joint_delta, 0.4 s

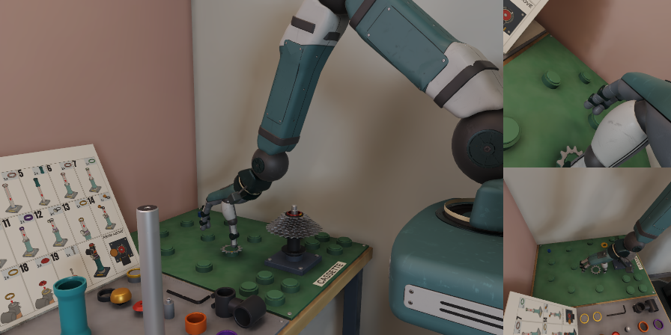R joints 8 39 120 -26 0, 609 -58 59, 17 -2 -99, 98 -13 17, 88, tips 15 -7 124, 21 95 127, 4 97 125. Torso joints 646. Base. Camera 4 632 405, 58 -79 -20, -81 -59 -1

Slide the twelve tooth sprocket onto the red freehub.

R499532493475500477t500515500i500492499m500489500 B500500500
